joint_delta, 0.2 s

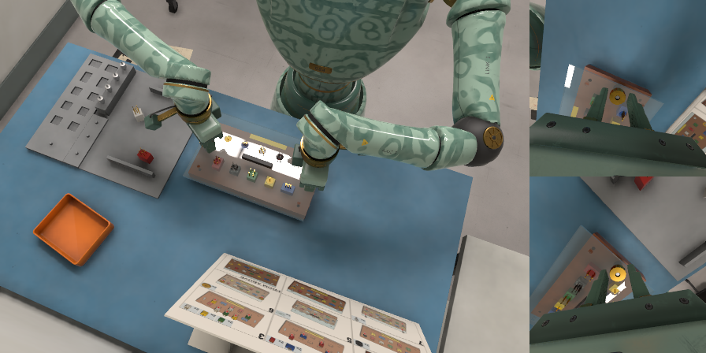R joints 107 45 -103 114 119 -96 135, 461 -188 894, 0 0 -100, -60 -80 0, 35. L joints 80 20 -69 101 122 -134 -138, 475 60 895, 0 -1 -100, 99 13 0, 35. Torso joints 256. Base. Camera 811 73 1671, -37 -13 -92, -31 95 -1

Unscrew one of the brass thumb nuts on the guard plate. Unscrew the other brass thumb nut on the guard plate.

R500500501501501499497465 L504499495500502498503465 B500500500
